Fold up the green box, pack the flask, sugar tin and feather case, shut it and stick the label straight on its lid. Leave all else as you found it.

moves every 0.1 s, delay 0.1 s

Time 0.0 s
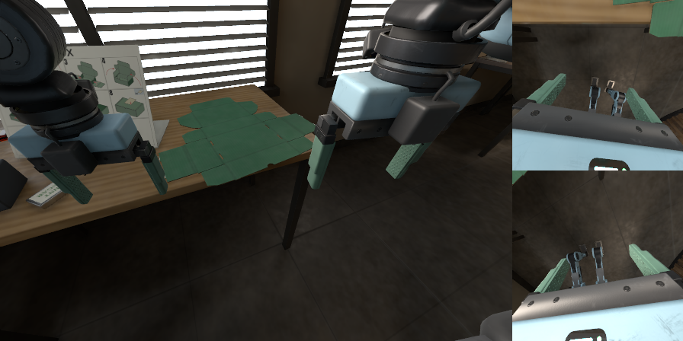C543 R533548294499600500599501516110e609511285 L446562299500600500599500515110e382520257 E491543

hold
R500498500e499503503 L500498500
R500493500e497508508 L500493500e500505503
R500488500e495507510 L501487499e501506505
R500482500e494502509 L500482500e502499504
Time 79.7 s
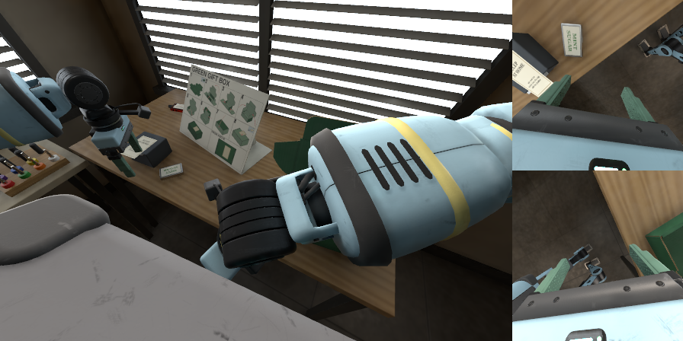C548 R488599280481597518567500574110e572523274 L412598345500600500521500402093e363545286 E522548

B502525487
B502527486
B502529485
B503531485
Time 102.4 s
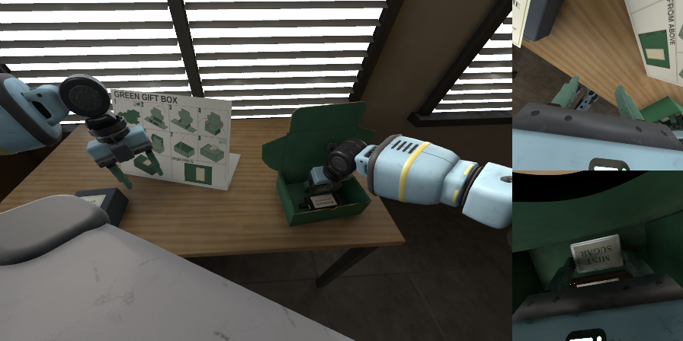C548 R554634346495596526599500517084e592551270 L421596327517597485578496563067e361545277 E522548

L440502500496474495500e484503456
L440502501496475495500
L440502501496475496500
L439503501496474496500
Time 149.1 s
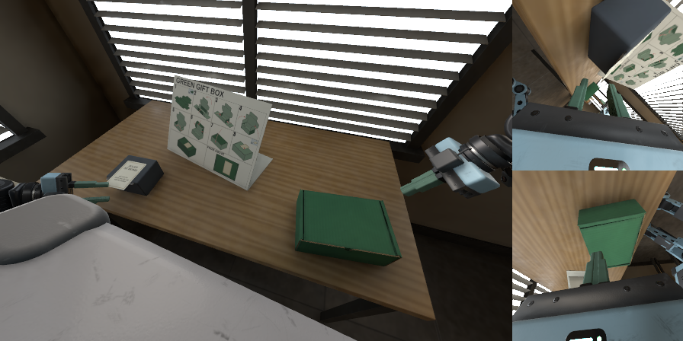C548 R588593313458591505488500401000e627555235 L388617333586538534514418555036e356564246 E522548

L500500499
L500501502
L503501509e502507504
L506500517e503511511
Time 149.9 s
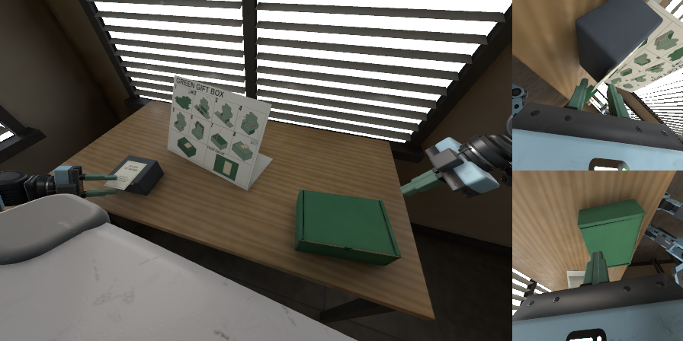C548 R588593313458591505488500401000e627556235 L391617342586538535514418555036e357569252 E522548

L500492498
hold
hold
L500500500500500500495
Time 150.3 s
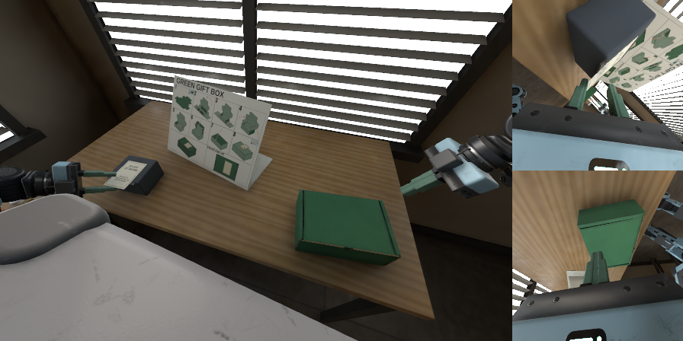C548 R588593313458591505488500401000e627556235 L391614341586538535514418556036e357568251 E522548

hold
L500500500500500500495
hold
L500500500500500500495
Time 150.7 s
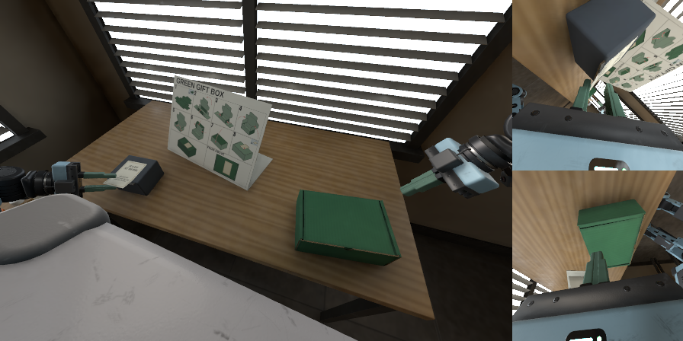C548 R588593313458591505488500401000e627556235 L391614341586538535514418556026e357568251 E522548

hold
L500500500500500500495
hold
L500500500500500500495
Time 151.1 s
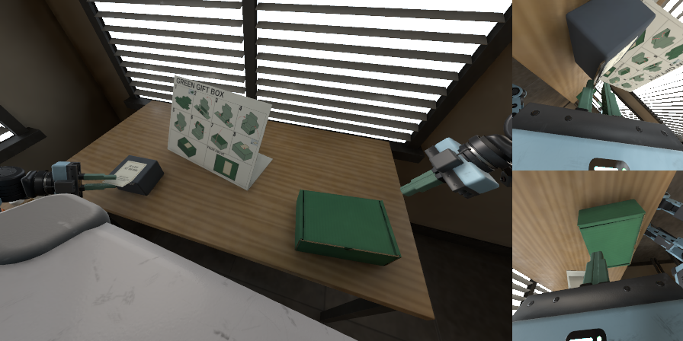C548 R588593313458591505488500401000e627555235 L391614341586538535514418556016e357568251 E522548

hold
L500500500500500500497
hold
L500500500500500500497
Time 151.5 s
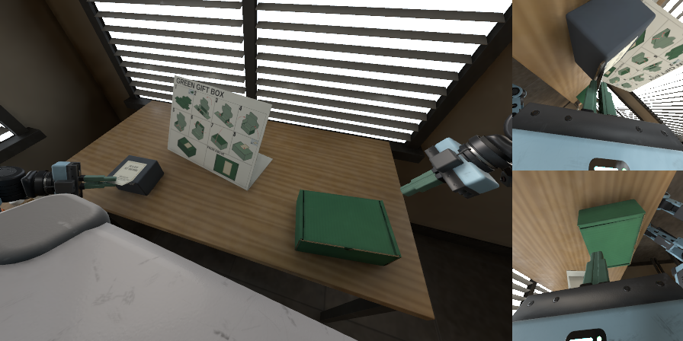C548 R588593313458591505488500401000e627555235 L391614341586538535514418556006e357568251 E522548

hold
L500501499
L501496502
L501490505
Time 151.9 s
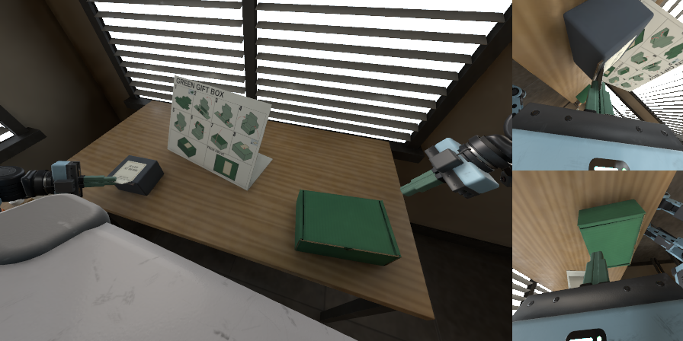C548 R588593313458591505488500401000e627556235 L391613342586538535514418555000e357568251 E522548

L502485507
L502485509
L502486508
L502484507
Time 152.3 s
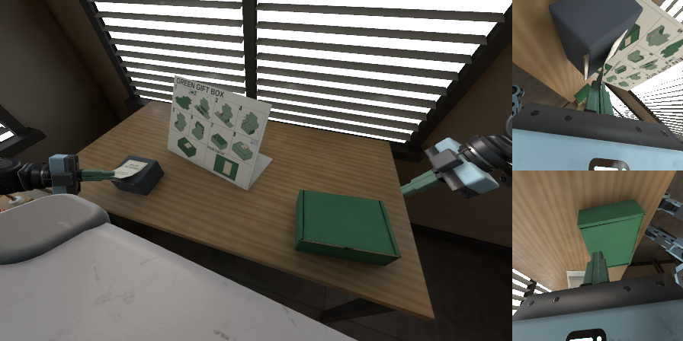C548 R588593313458591505488500401000e627555235 L391608344586538534514418556000e357565252 E522548

L502484507
L501484507
L501481505
L501479503
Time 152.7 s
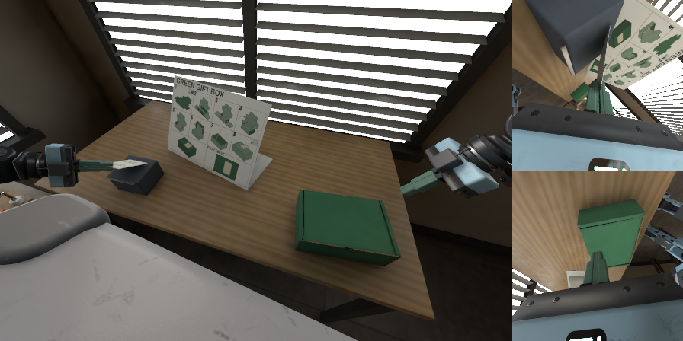C548 R588593313458591505488500401000e627555235 L392600347586539534514418556000e356563254 E522548

L500476501
L500476499
L500485499
L500495500
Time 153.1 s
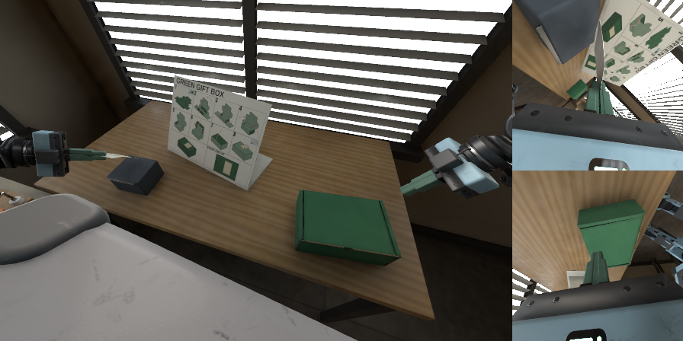C548 R588593313458591505488500401000e627555235 L392590347586539534515418556000e356561252 E522548

hold
L500500500
L504500499e501505497
L525498497499499502500
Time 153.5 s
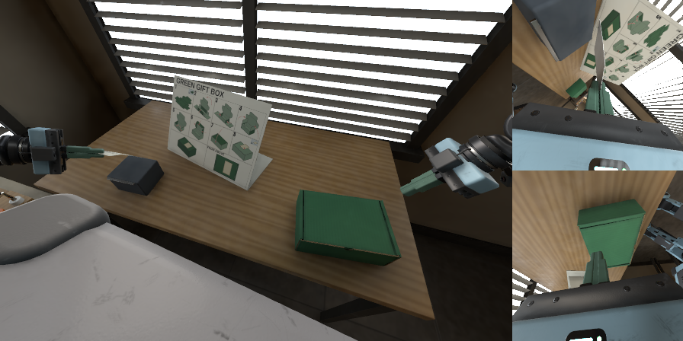C548 R588593313458591505488500401000e627555235 L392590347586539534515418556000e356561252 E522548

L546496494498499505500
L556495492497500506500
L558495492497500506500e498489501
L558495493498499506500e499490507
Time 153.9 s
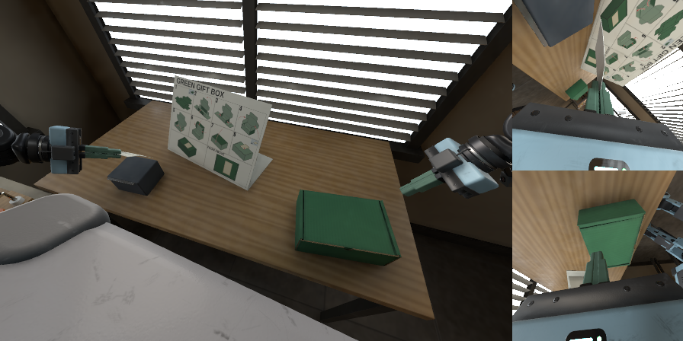C548 R588594313458591505488500401000e627556235 L412589345582546534520422559000e355558251 E522548

L557495493498499506500e499486513
L557495492498500505500e500484520
L557496490498500505500e502486525
L557497490498499504500e504487530
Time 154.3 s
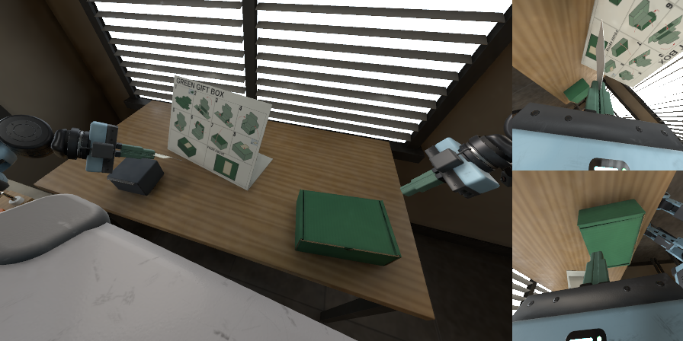C548 R588593313458591505488500401000e627555235 L438587341577554533527426561000e355552259 E522548

L557497490498499503500e507488536
L557497489
L557498488499500502500
L557499487
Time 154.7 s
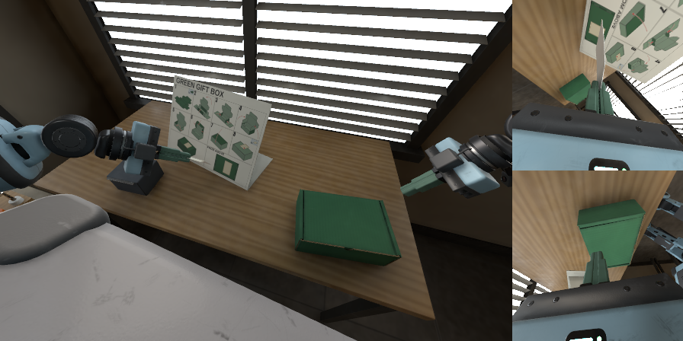C548 R588593313458591505488500401000e627555235 L463585336574559532529428563000e360547276 E522548

L557500487499499500500
L556501486
L556501486500499499500e539495552
L556502485501499498500
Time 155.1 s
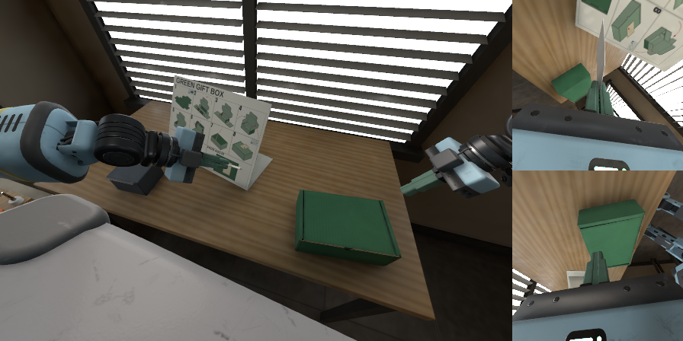C548 R588593313458591505488500401000e627555235 L488586330574559532529429564000e375545299 E522548

L555502484502499497500e546517544
L549502485502499496500e545534534
L543501487502499496500e541543524
L541502487502499496500e543547517
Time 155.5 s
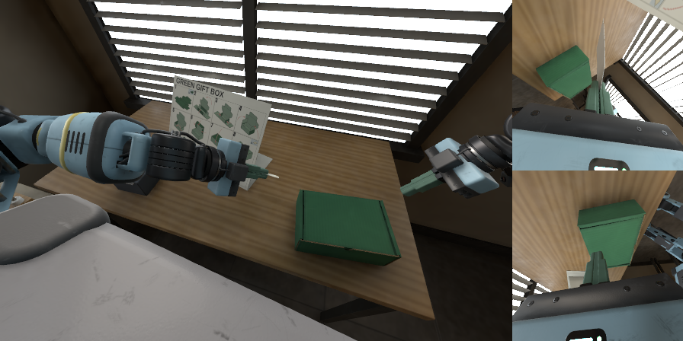C548 R588593313458591505488500401000e627555235 L511586323576555535525426562000e395557315 E522548

L546503485502499495500e550551513
L551504483503500495500e557555506
L552504482504500494500e559557497
L550504482504499493500e557557486
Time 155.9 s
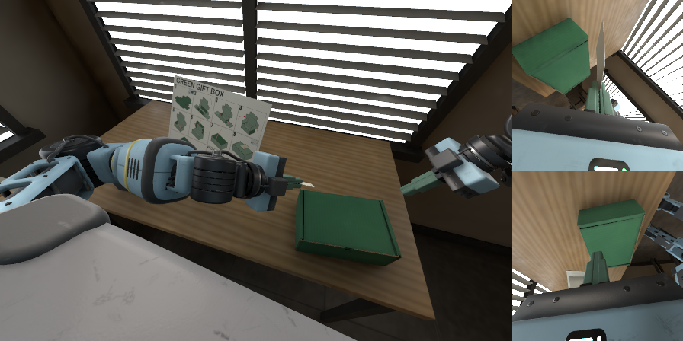C548 R588593313458591505488500401000e627555235 L532588316579548537519422560000e419581317 E522548

L547505482503499494500e554555476
L543506484503500495500e548549470
L536510487502500496500e537542468
L528514490502500497500e527534468
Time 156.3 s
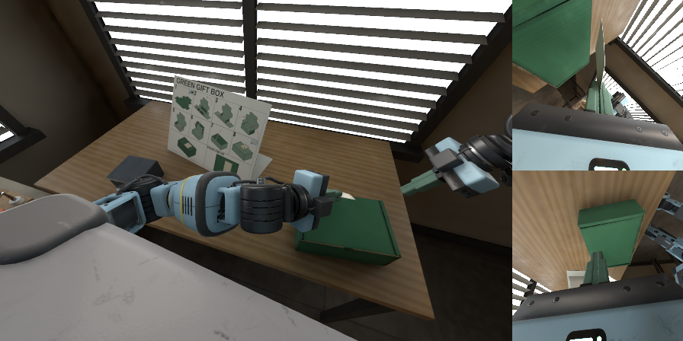C548 R588593313458591505488500401000e627556235 L551591309582541540512419557000e440602305 E522548

L521516493e518526471
L515518494e512522474
L509517492e507520474
L504516490e503519473
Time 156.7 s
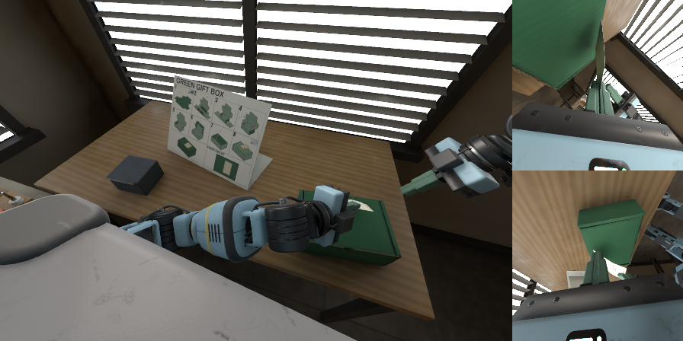C548 R588593313458591505488500401000e627555235 L559597307583539540511418556000e445610296 E522548

L501514489e499517475
L499514488e497514479
L498513489e497513478
L498513491e496512477
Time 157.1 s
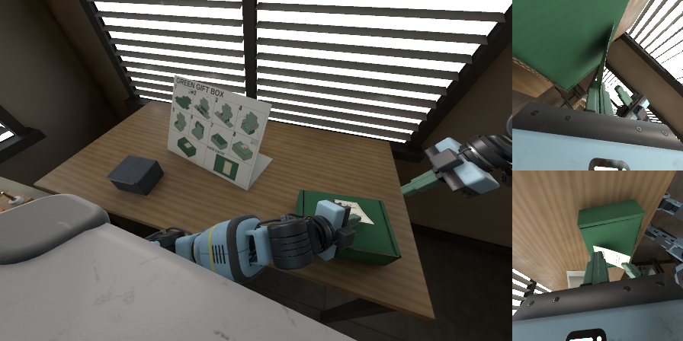C548 R588593313458591505488500401000e627555235 L560605302583538540511418556000e445619283 E522548

L499513492
L499511493
L499507496
hold
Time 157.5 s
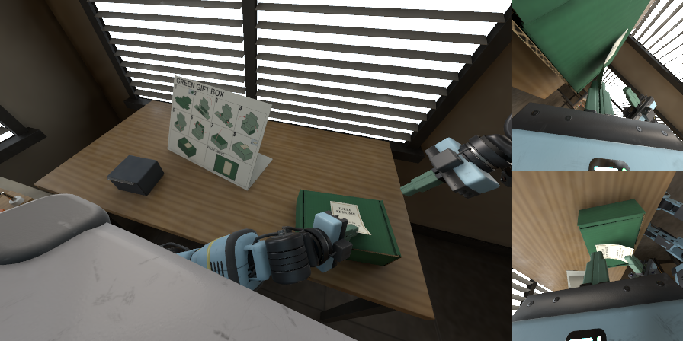C548 R588593313458591505488500401000e627555235 L559610299583539540511418556000e444622278 E522548

hold
R482510502500501500500
R464520503500502500500
R457524503500503500500
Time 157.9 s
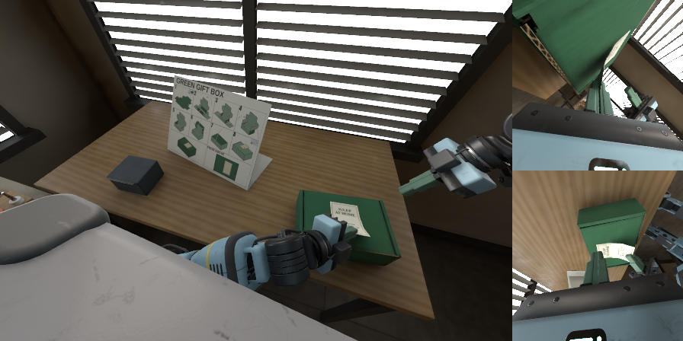C548 R585595314458591506487500401000e626556236 L559610298583539540511418556000e443622278 E522548

R459523504500503500500
R461523503500502500500
R465522503500502500500
R474521502e492508509
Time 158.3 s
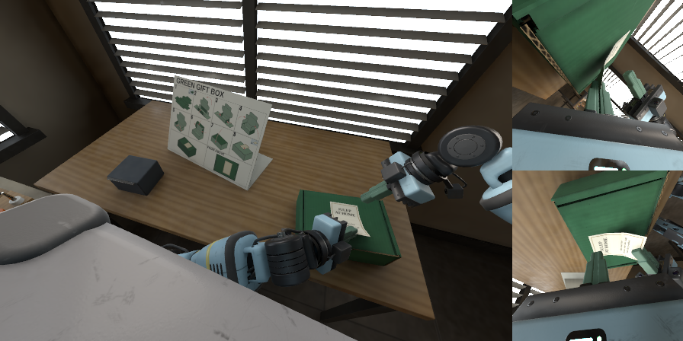C548 R565607315459591507483500401000e621564242 L559610298583539540511418556000e444622277 E522548

R483521501500501501500
R493520501
R498518500500500500500
R500511500
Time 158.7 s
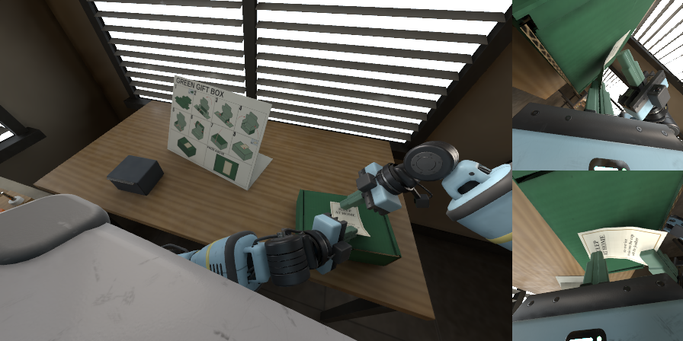C548 R559614316458591508482500402000e619566243 L559610298583539540511418556000e444622277 E522548

R500506500
hold
hold
L500498500500500500510
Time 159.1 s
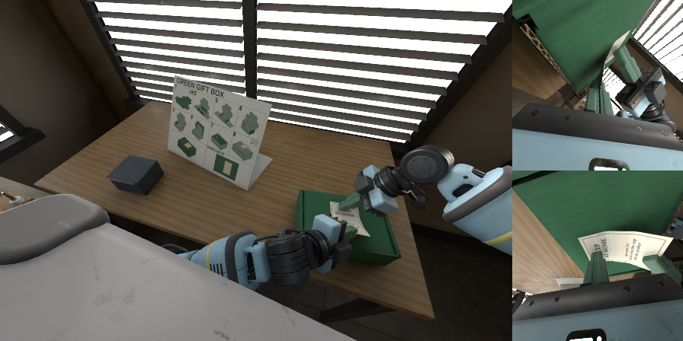C548 R559616316458591508482500402000e619567243 L559610299583539540511418556000e444622278 E522548

L499496501500500500517
L495494499
L490494497
L484492494
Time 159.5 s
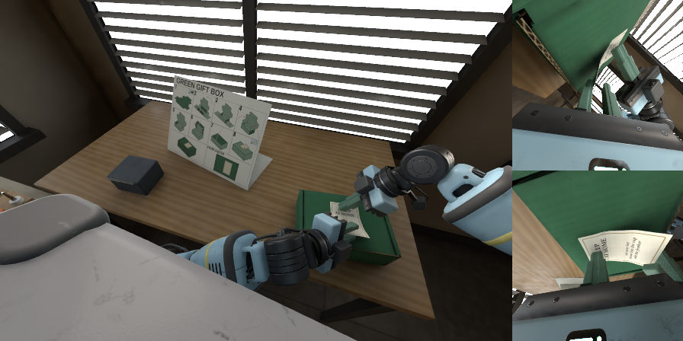C548 R559616316458591508482500402000e619567243 L558608298583538540511418556017e443622278 E522548

R500504499 L477489493e483500501
R499496495 L472487497e479498505
R498489488 L470485504e477496508
R497489482 L469483511e474493512
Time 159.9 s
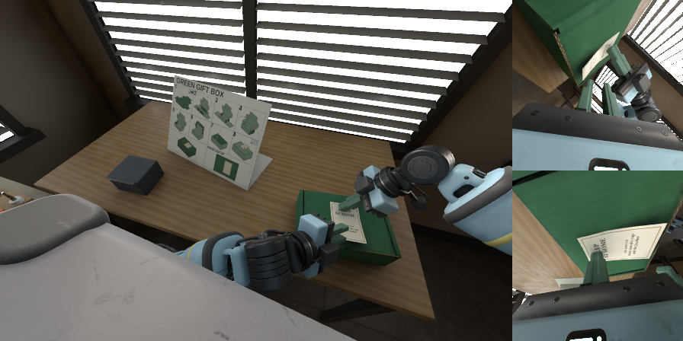C548 R559615314458591507482500402000e620566242 L547603296583538540511418556017e434621279 E522548

R496498478 L468483517e471489516
R497510484 L469485523499500500500e469486518
R499516492 L470486527e468483519
R499512497 L471487529e467481518
